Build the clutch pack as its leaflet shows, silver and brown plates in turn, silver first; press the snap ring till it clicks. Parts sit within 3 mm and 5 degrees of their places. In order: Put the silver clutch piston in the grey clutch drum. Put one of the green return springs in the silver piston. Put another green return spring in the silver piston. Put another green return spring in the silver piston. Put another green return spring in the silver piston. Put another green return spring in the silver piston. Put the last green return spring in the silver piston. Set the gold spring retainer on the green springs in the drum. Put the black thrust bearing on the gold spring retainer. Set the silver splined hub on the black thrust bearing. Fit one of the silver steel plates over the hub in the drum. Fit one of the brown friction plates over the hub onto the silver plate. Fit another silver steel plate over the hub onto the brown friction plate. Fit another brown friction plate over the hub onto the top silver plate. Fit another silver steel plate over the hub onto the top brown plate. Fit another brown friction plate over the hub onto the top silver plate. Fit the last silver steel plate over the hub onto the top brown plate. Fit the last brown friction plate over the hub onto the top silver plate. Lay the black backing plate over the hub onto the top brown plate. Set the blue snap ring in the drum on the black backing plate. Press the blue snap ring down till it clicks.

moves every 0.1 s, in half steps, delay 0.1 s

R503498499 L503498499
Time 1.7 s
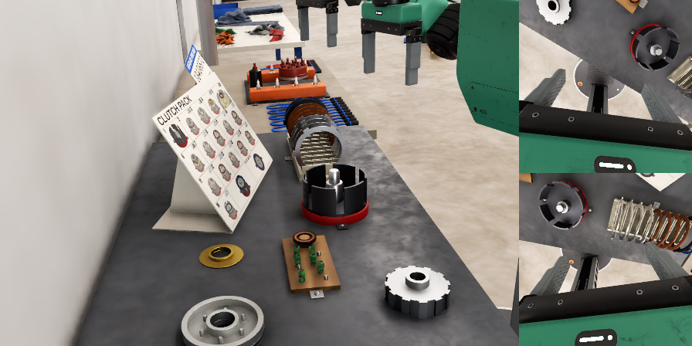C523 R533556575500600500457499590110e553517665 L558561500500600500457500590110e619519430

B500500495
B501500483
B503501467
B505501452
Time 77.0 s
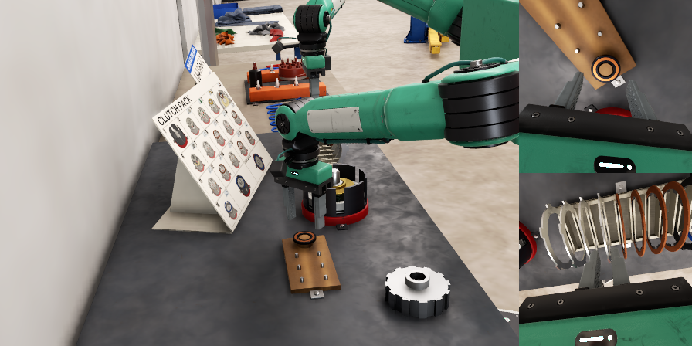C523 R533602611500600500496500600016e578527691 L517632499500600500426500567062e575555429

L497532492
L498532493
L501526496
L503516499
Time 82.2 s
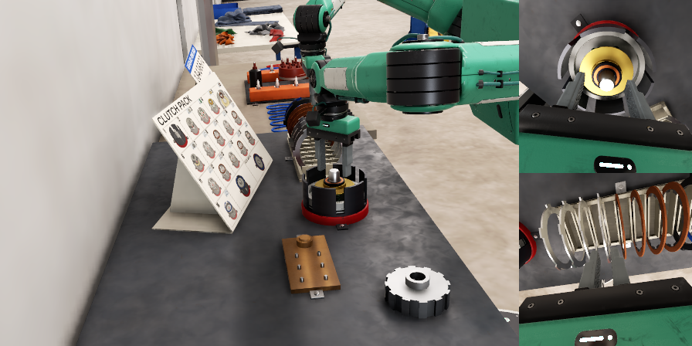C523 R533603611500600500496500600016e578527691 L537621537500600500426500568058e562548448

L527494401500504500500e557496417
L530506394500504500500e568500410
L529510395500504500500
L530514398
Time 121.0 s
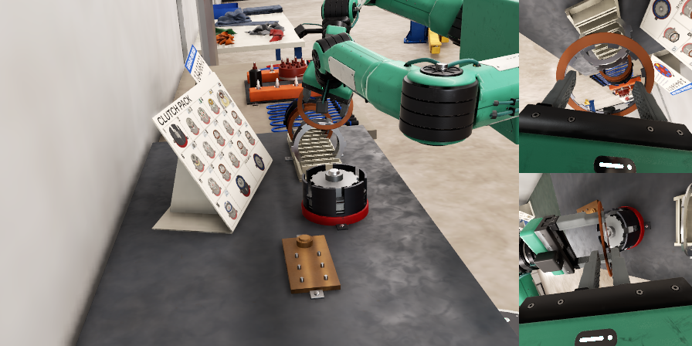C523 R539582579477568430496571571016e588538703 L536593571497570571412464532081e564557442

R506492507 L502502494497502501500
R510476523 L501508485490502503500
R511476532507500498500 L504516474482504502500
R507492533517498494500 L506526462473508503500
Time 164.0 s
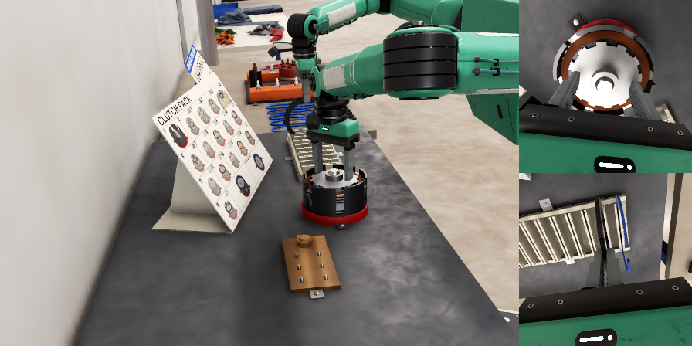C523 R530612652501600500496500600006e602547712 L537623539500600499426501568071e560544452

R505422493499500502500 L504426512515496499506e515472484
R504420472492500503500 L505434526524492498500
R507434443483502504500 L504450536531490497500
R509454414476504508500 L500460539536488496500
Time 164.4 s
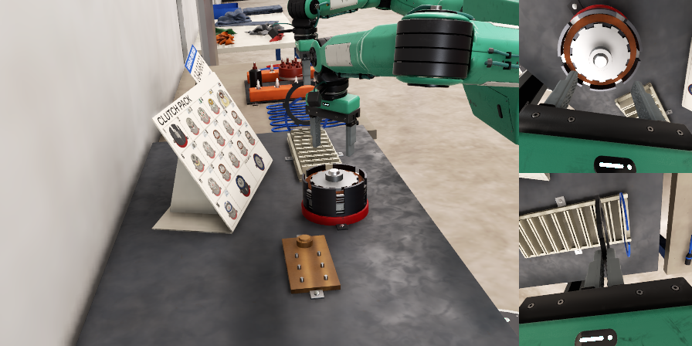C523 R531597649499600496496504600006e603544712 L537609543500599512423492564077e563539448

R511470393469504510500e488490493 L500460540537488497500
R514478383464504510500e486492492 L502458539537488497500
R515476382464504510500e482494491 L504456540537488497500
R515476382464506510500e480496490 L502456539537488497500
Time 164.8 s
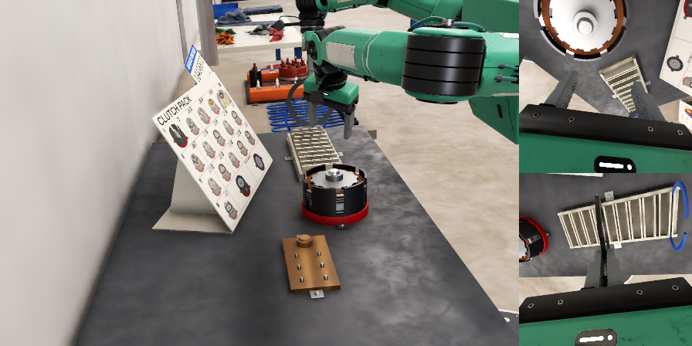C523 R533592627492596474498526597006e601542711 L537601552500593538418479553077e566543443

R513476381462506509500e476498489 L502456541537490497500
R513476381462504511500e473498486 L500456539537490497500
R514476383463504512500 L501458537537488497500
R514474383464504510500 L501466530530490499500
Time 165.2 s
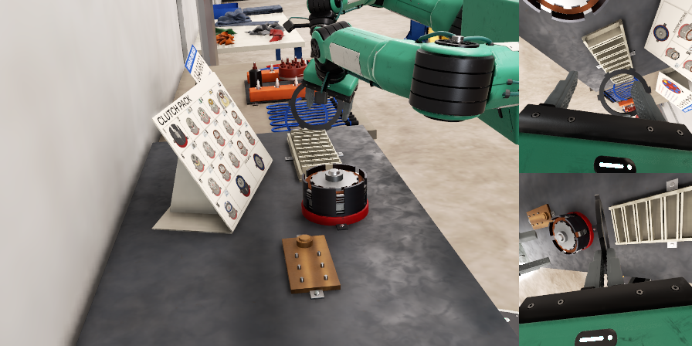C523 R536587602484585450498550586006e596541708 L537592561498579561414468539077e567548439

R513474387464504510500 L500474522522494500500
R511478408469504508500e465494478 L502484511511496498500
R510484435478502507500 L503494503504498500500
R506490466488500504500
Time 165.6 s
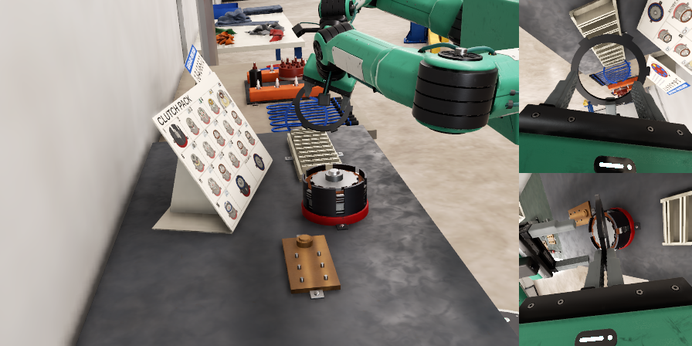C523 R538583581478571433497568573006e589540704 L536588565496571571412465531077e568552437

hold
R503496499 L503498499
hold
L503500499
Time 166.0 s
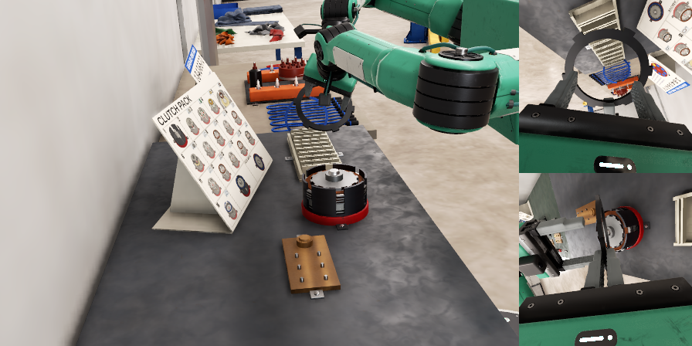C523 R539582579478569431497570571006e587540703 L537588565496571571412464531077e568552437

L500504506
L499512515
R503498499 L500520523
R503498499497500501500 L499524525
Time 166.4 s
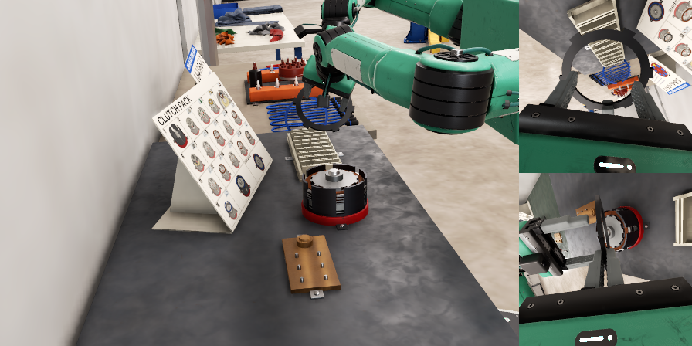C523 R539582579478569431497570571006e587540703 L536590567496571571412464531077e567552438

L500520522
L501512513502500501516
hold
hold
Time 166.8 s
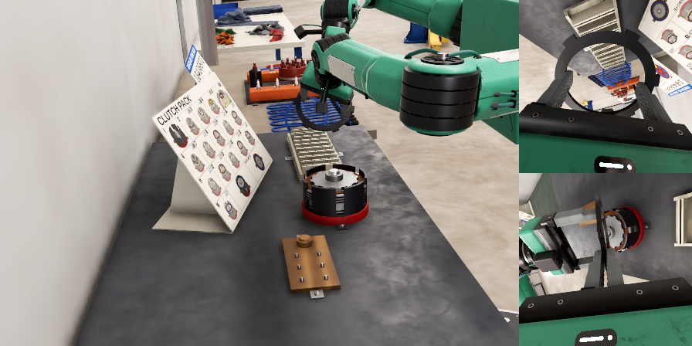C523 R538583579478568431496571571006e588540703 L536593571496570571412464531090e565554442

hold
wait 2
R503498499500500500513
hold
hold
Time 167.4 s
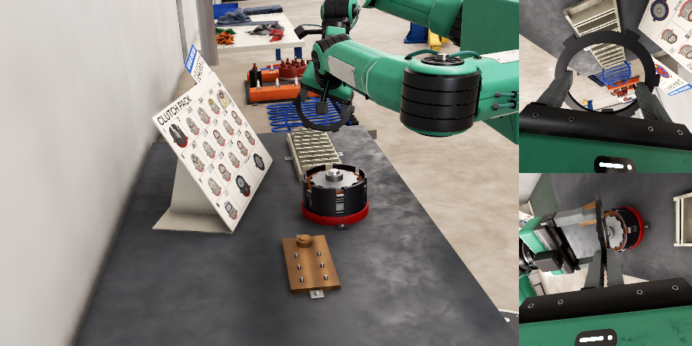C523 R538583579477568431496571571009e587540703 L536593571496570571412464531090e565554442

hold
R507490509 L504500495496502499500
R513474528 L503506486491504501500
R513474556507500498500 L503516475482506502500
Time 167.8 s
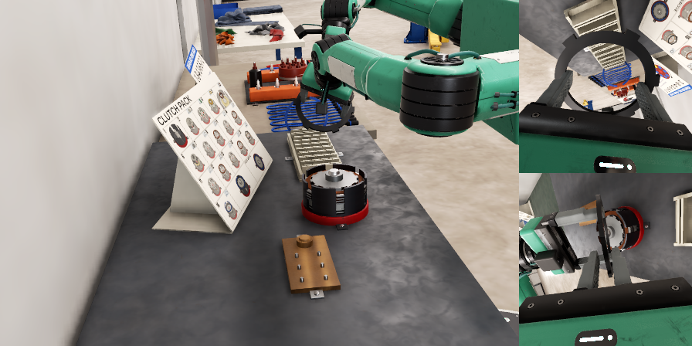C523 R539582579478568431496571571019e588540703 L536594571497571570412465531090e564554442

R509496583519498494500 L505524463473508503500
R505518600528496494497e546510526 L506530455469510503500e500472506
R499534609531496490500e541510522 L506532451467512502500e499472508
R499540611534496489500e534510517 L504532450467512502500e498474512
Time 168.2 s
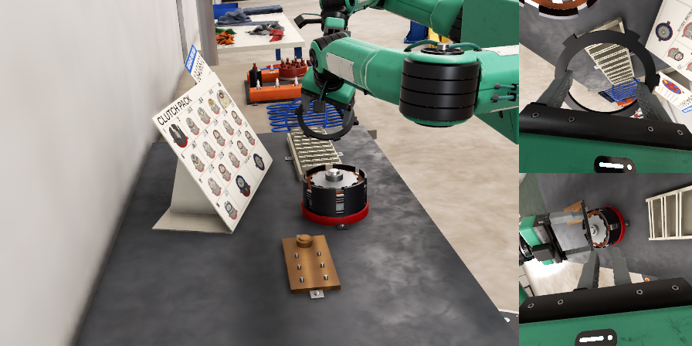C523 R540581595480576438497562578017e599543710 L536599564499582557414470542090e564550443

R499542611536496490500e527512512 L504532450466510504500
R498540613538496491500e524510511 L504530450466510504500
R498540613536496490500e520510510 L504530450466510504500
R498538613536496490500e518510509 L504530450467512502500
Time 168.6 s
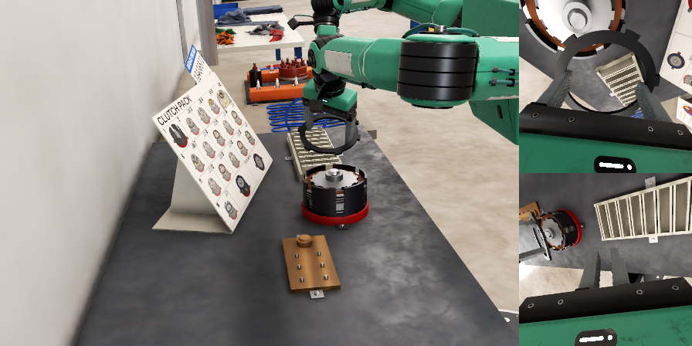C523 R539589619487590458498542591016e606546714 L537607554501593535419480555090e564545445

R497540614536496490500e513508505 L504530450465512502500
R497538614538494491500 L503530452467510502500
R497538614538494491500 L503530458471508504500
R499532600533496491500 L504534467480506503500
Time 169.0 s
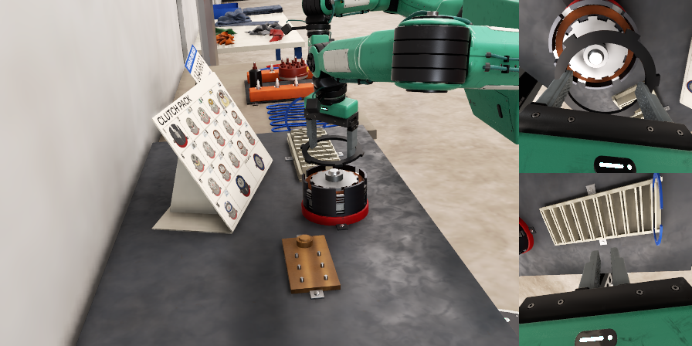C523 R538598643495598481497519598016e611548716 L537614544501599511424493565090e562541449

R499524577526498493500 L501536479487504501500
R501514548517498496500 L502536488
R500506522 L502526494497502501500
R502500505504500500500 L503516497
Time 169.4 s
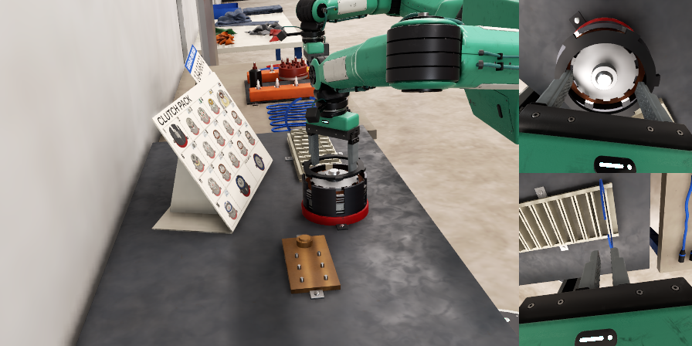C523 R537603660500600498495502600016e613551716 L537622539500600500426500568090e561542451

hold
hold
hold
R501506496 L503500499
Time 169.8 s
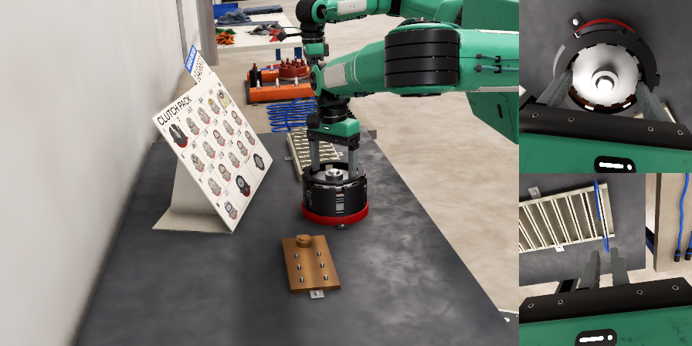C523 R537603661500600500495500600016e613551716 L537624539500600500427500568090e560543452

R501516496 L503504497502498501500
R503528499 L503508497
R503534499 L503508497
R503536497 L503504499
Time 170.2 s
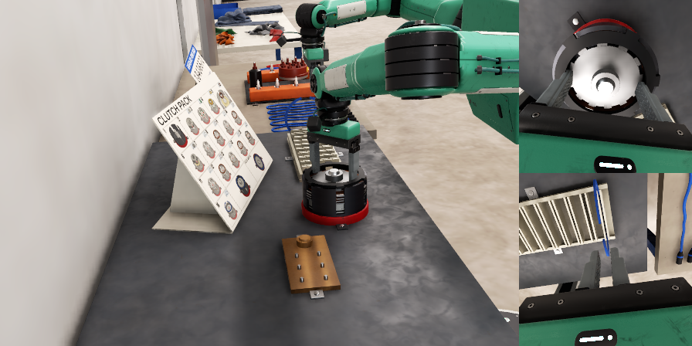C523 R537608661500600500495500600016e612551716 L537626539500600501426499567090e561544451

R503532499e494498498 L503502499
R503524499 L503500499
R503512499
R503504497
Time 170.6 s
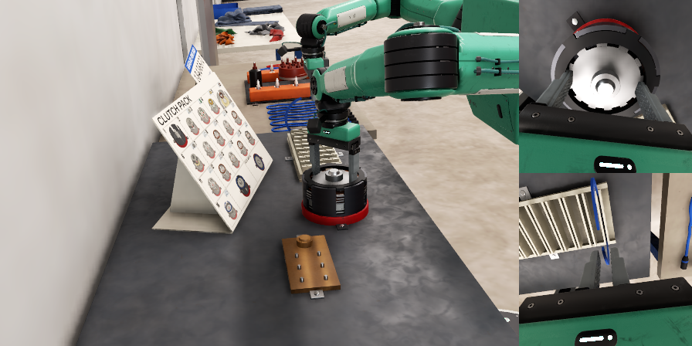C523 R537615661500600500495500600016e612552716 L537626539500600500426499567090e560545452

hold
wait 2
R503498499500500500484 L503498499502500501490
hold
hold
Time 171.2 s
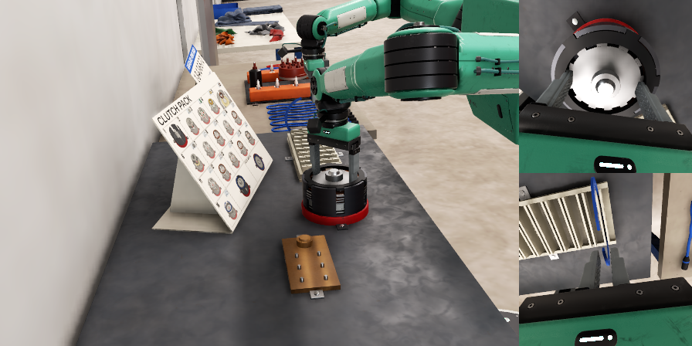C523 R537615661500600500495500600010e612552716 L537626539500600501426499568085e560545452

L501498498500500500500
hold
hold
hold
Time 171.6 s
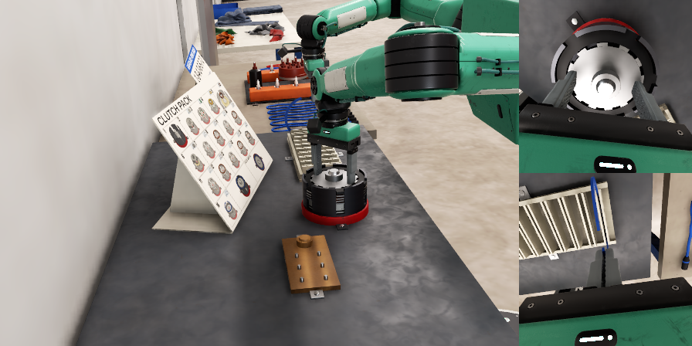C523 R537615661500600500495500600002e612552716 L537626539500600501426499568080e560545451

R501484498 L503478499
R501468498 L503456499
R503444497 L502436505506500500500
R505426493499500502500 L504426512513500501500e514472486
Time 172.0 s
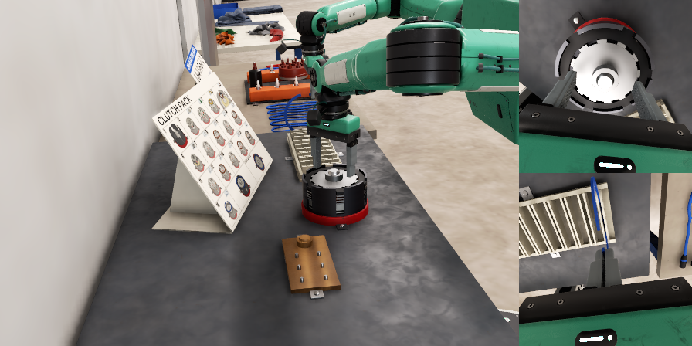C523 R537611661500600500495500600002e612552716 L537621539500600501426499568080e561543451

R504426472493502502500 L502432524522500500500e513482482
R505436448486502503500 L500446534530500501505
R508456417478502507500 L498458538536500501500
R510474395473504509500 L500458540538500502500
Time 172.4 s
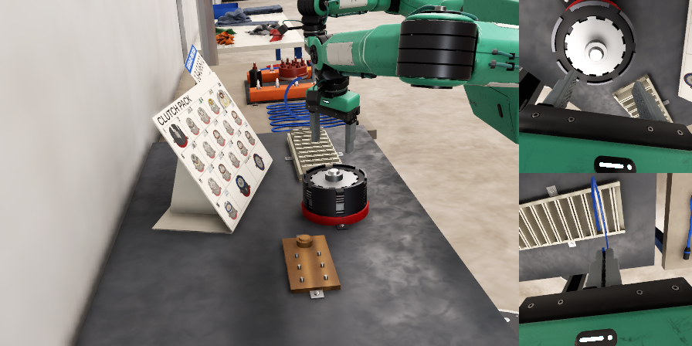C523 R538597653498600493496507600002e612549716 L537608545499598518426487566085e564539447

R512482385469504508500e479490492 L500456540538500502500
R512482383469504510500e476486489 L502456541536500501500
R512480385469504510500e475486488 L502454541538500502500
R512480385469504510500e471488487 L502454541538500502500
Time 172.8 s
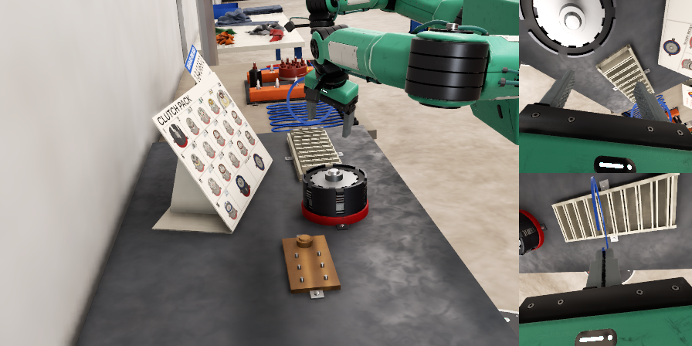C523 R540593630491596473498527596002e608547714 L536599554498590544427469560085e566544442

R510480382467504509500e467488485 L500454539538498502500
R510480382467504509500 L498456538535498503500
R512480385467504509500 L499464530529500502500
R512480385467504509500 L502474522521500501500
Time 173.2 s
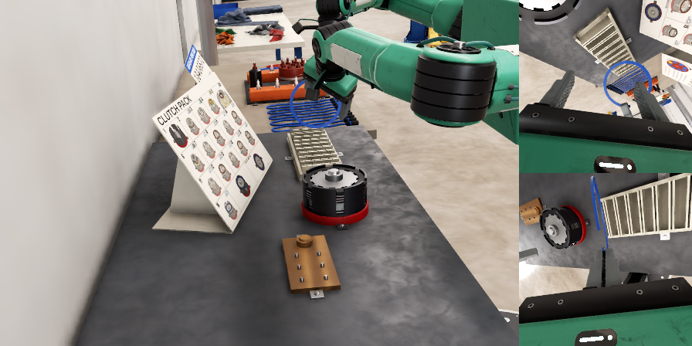C523 R542590606485587452499548588002e602544711 L536590563496576565427453550085e568550438

R512478385469504510500e449490472 L503484510513500501500
R512478389469504510500e448484468
R511482408474502507500e456486470
R508486434481502506500 L503500499
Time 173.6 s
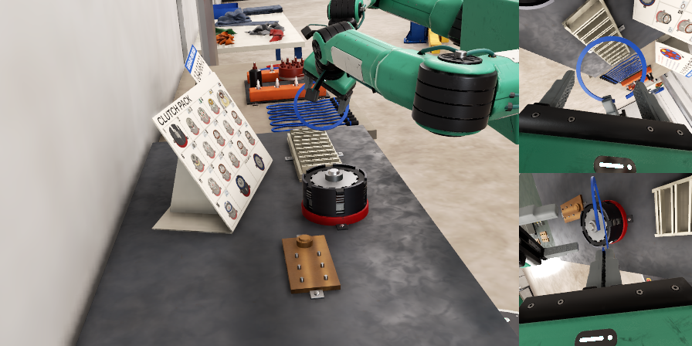C523 R544586583479573435498566575002e592541706 L536587565496570571427450546085e568553437

R505492465
R504496489495500502500
hold
hold
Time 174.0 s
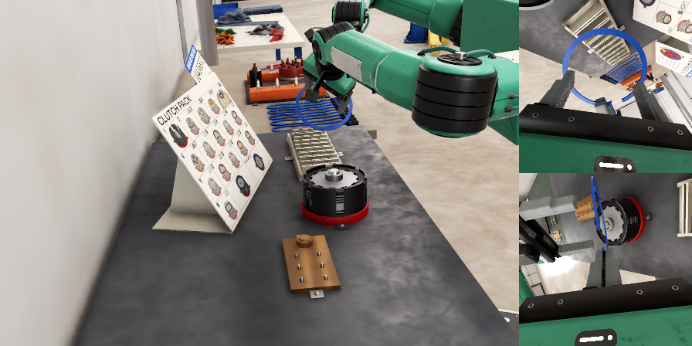C523 R545585576478568430497571571002e587540703 L536587565496570571427450546085e568553437

hold
hold
R501500498 L503498499
R500500500
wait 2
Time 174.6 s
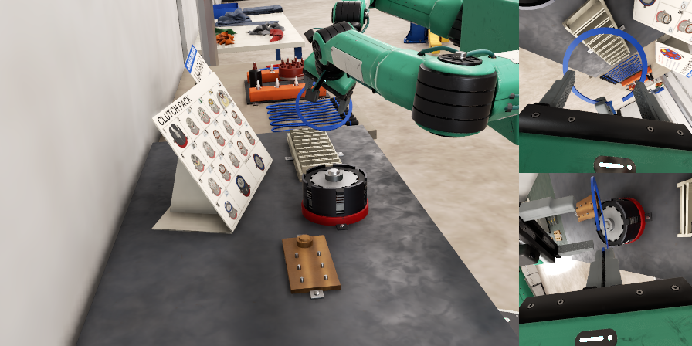C523 R545585576478568430497571570002e587541703 L536587565496570571427450546085e568553437

hold
L502506505
L501514513498500499500
L500522522
L500524523
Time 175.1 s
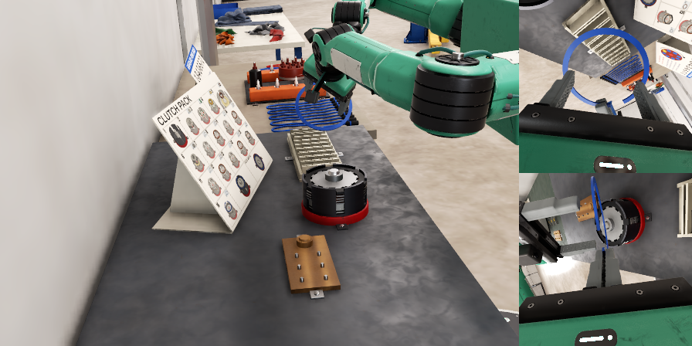C523 R545585576477568430497571570002e588541703 L536589566497571571427450547085e567553439

L501518520
L502510511499500502516
L503504503
L504502501500500500500
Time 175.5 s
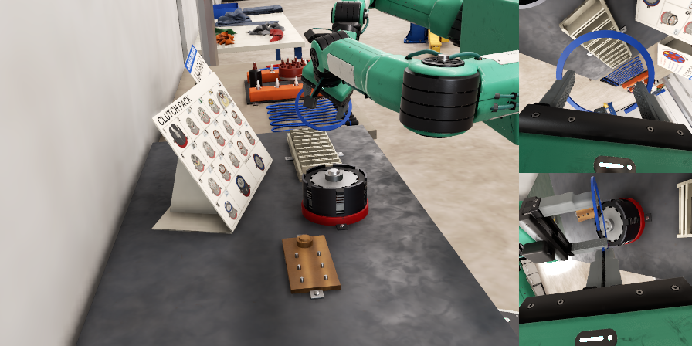C523 R545585577477568430497571570002e588541703 L535593570497571570427450547089e564554442

L503500499
hold
hold
R503496497500500500514
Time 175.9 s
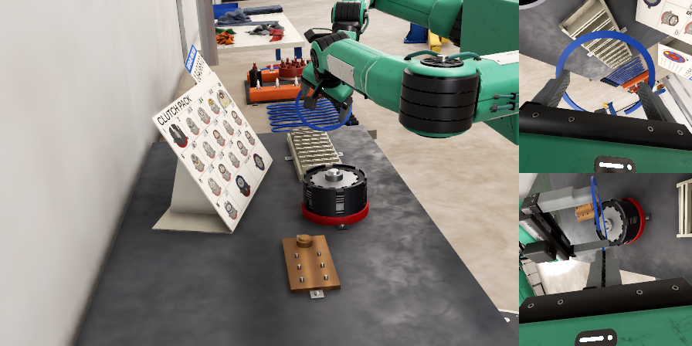C523 R545585577478568430497571571002e588541703 L535593570497571570427450547098e564555442

hold
R503498499
hold
R505490510 L503500497498496499500e501492498
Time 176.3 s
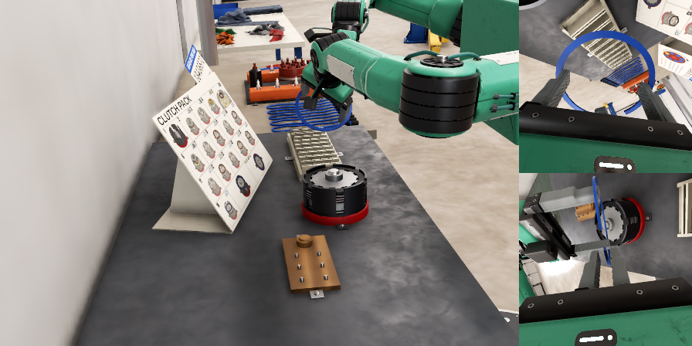C523 R545585576478568430497571571016e587541703 L535593570497571570427451547098e564555442

R512472530 L503502493497490497500e502482501
R515462557 L501506487495480492500e504482495
R513466584 L500510483492472488500e504482495
R508474603499500502540 L501512481490466486500e504472500
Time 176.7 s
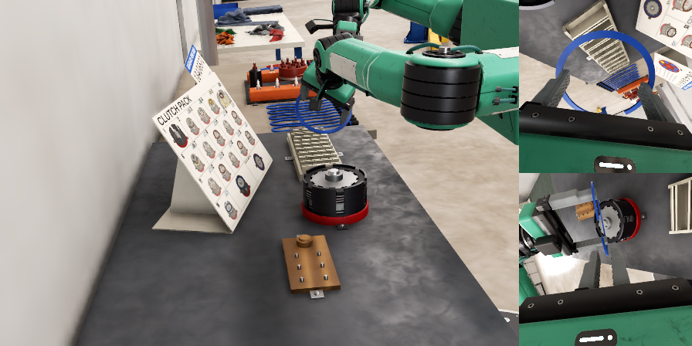C523 R546579585478568430497571571016e595542707 L535595569493574567420455541098e565552442

R505482611500500500540 L500514478490466486500
R504488598502500501540 L500514477490466486500
R502490574502500501540 L501514475490466486500
R503494544501500498540 L501516475489464485500
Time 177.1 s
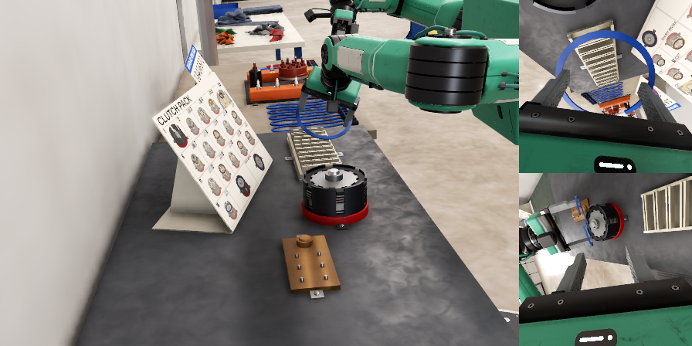C523 R547576607477568430496571570068e615552717 L535598565485579559408467522098e566546441

R502496518501500498531 L499514474489464485500
L500514477490466488500
L502514477490466488500
L503514475489466485500
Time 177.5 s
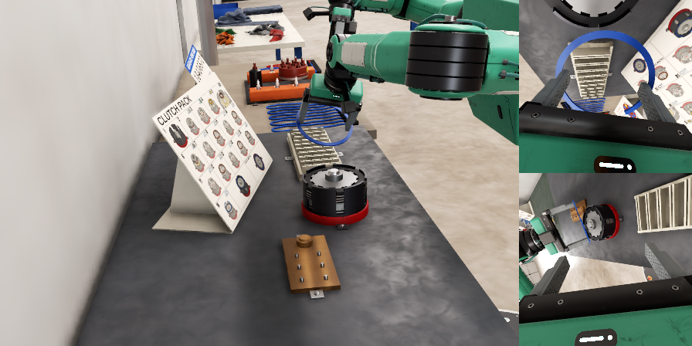C523 R547576611477568430497571570110e620554719 L535602560480585548403477499098e566542442

L503514475489466485500
L503514475490466486500
L505514476490466486500e496484511
L504514474489466485500
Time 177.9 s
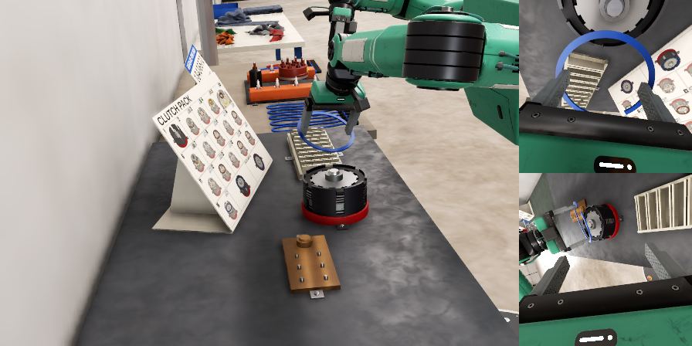C523 R547576611477568430497571570110e620554719 L535605555479591537404487476098e566539444

L503512475489466485500
L505514476490466486500
L505514476490464486500
L505514474489464485500
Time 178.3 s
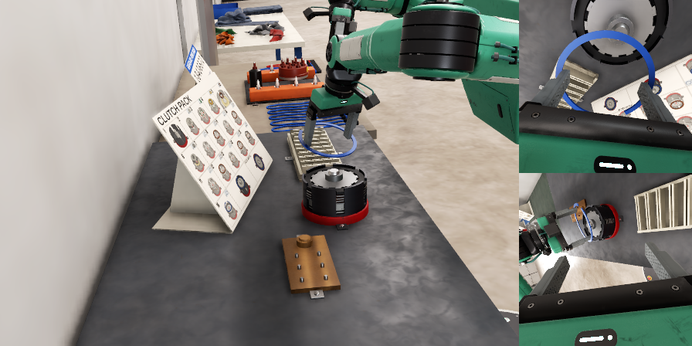C523 R547576611477568430497571570110e620554719 L535608550481595525412495453098e565536447

L505512476489466485500
L505514476490466488500
L507514477490466488500e495492513
L507512475489466485500e495492513
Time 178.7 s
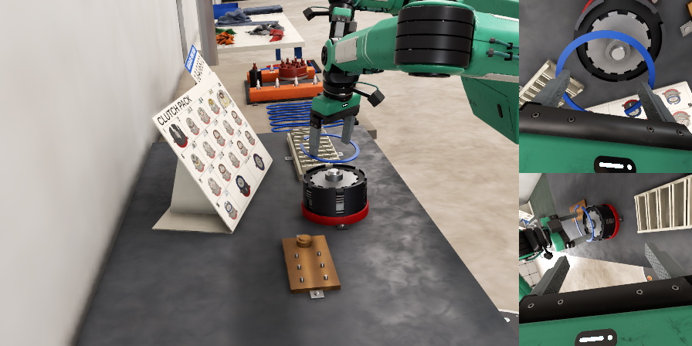C523 R547576611477568430497571570110e620554719 L536612545487598513427499432098e564535449

L507512477489466485500e494494515
L507514477490466486500
L506516479492468488500
L505522482493476489500
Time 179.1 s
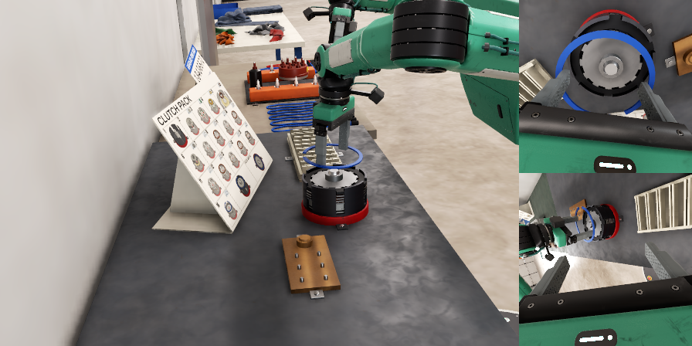C523 R547576611477568430497571570110e620554719 L537615541495600503446500416098e563534452

L504532489495484492500
L503534493497492497500
L504530495
L503518497500500500500
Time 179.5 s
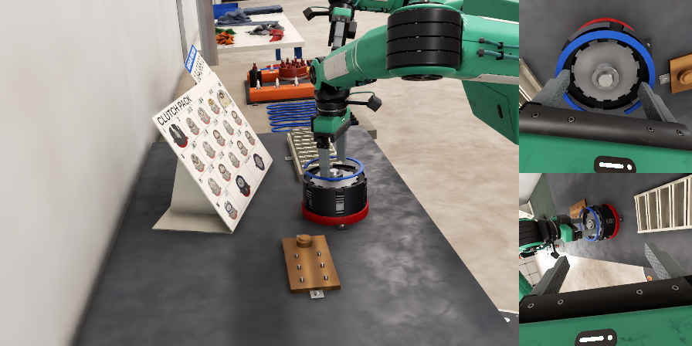C523 R547576611477568430497571570110e620554719 L537622539500600500455500411098e561537453

L503508499
hold
L503498499
hold
L503500499
L503504497
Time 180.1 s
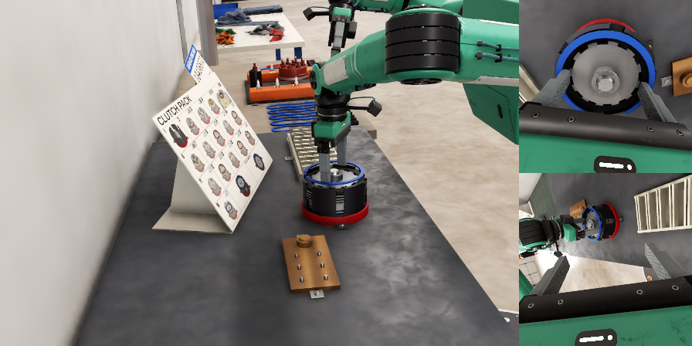C523 R547576611477568430497571570110e620554719 L537624539500600500455500411098e561539453

L501508496500498500500
L501508496
L503508499
L503506499
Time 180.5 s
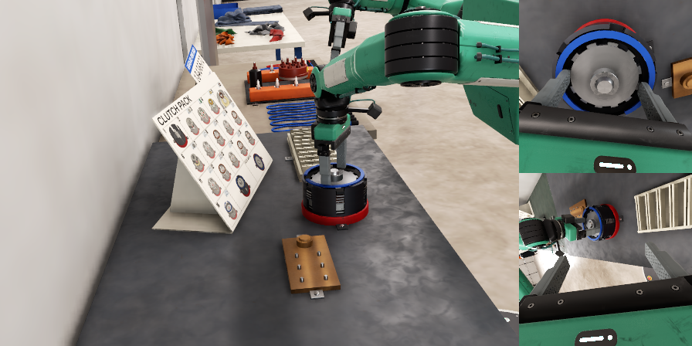C523 R547576611477568430497571570110e620554719 L537625539500600500456500410098e561540453

hold
hold
hold
L503498499500500500490
hold
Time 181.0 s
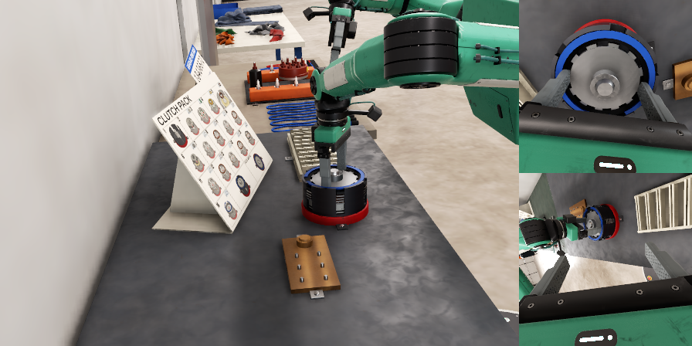C523 R547576611477568430497571570110e620554719 L537626539500600500456500410098e560540453

hold
hold
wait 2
L501494496
L501490498
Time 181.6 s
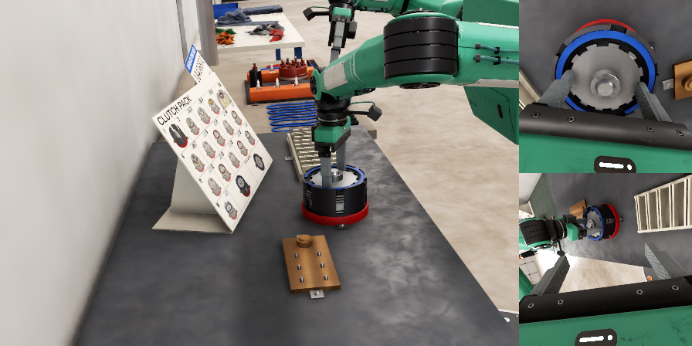C523 R547576611477568430497571570110e620554719 L537626539500600500456500410088e560540454

L503488499
L503490499502500501522
hold
hold
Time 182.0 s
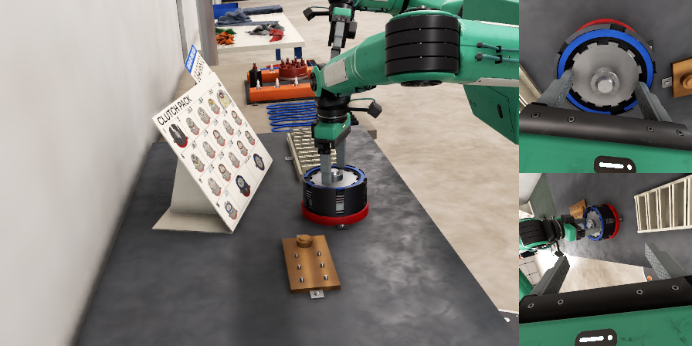C523 R547576611477568430497571570110e620554719 L537624539500600500456500410101e561539453

hold
hold
L503502499
L503504499
L503508499
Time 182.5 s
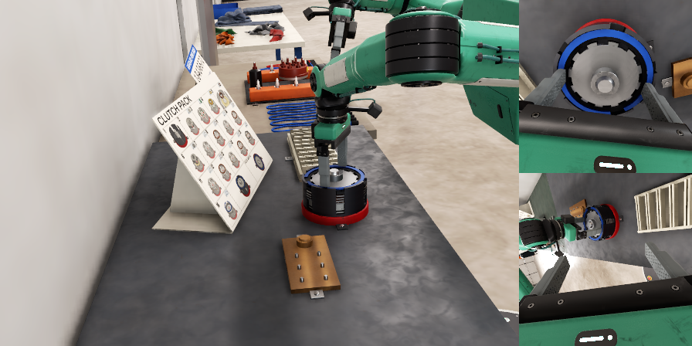C523 R547576611477568430497571570110e620554719 L537625539500600500456500410110e561539453

L503512497
L503516497
L503522497
L503526497
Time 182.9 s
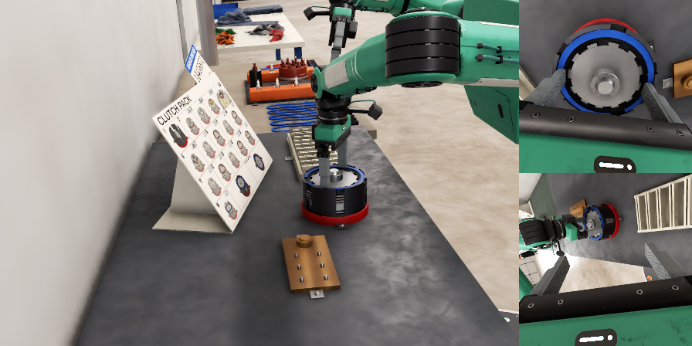C523 R547575611477568430497571570110e620554719 L537625539499600500456500410110e561540453

L503526497
hold
L503528497
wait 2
L503524497
L503520497
